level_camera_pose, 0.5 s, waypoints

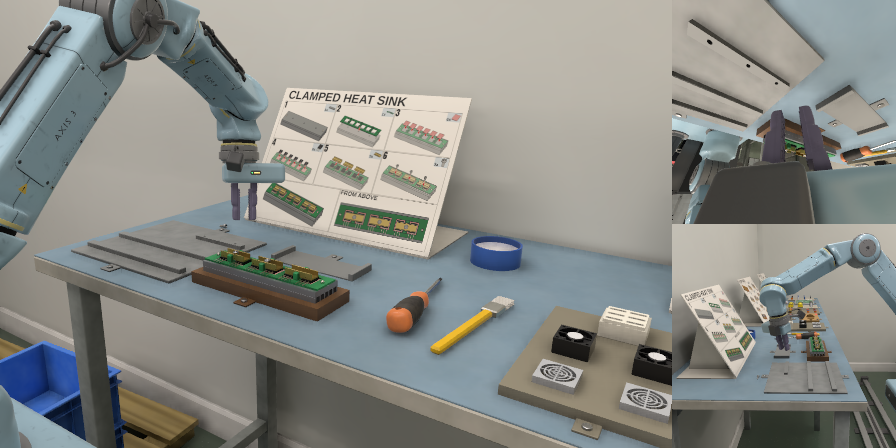R -164 271 978, 2 97 -23, 95 6 30, 16. Base. Camera 335, 0 28 96, 100 -2 0
R459568495502597477595506530016 B500500500

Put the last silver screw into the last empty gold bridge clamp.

R448572525496600492560509579016
